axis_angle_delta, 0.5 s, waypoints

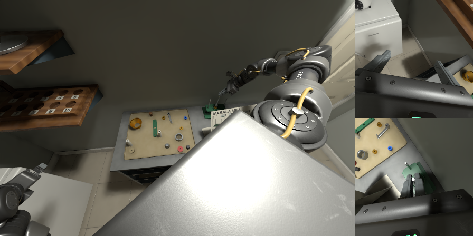R 394 -708 220, 45 30 -84, 56 -83 0, 7. L 512 323 338, 69 21 -69, 29 -96 0, 110. Base. Head -41 54. Camera 106 -48 811, 45 -38 -81, -65 -76 0

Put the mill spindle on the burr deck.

right position: -0.1 0.0 -1.9; gripper: 0.0
left position: 0.0 0.0 0.0
base: 0.0 0.0 0.0
